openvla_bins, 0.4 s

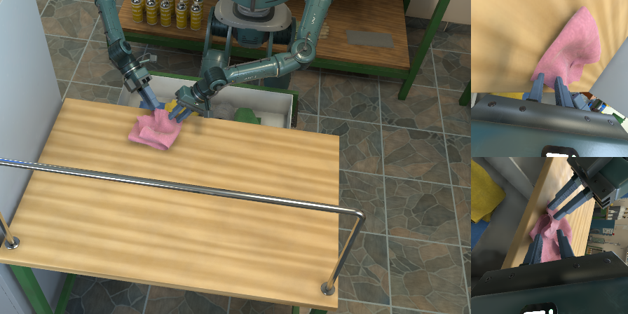R -273 -173 1835, 52 85 12, 46 -16 -88, 29. L -201 -133 1837, -66 54 52, -73 -29 -62, 22. Base. Camera 2210, 7 -61 -79

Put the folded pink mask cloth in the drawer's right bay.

137 135 124 128 129 129 61 128 128 128 128 128 128 53 128 128 128
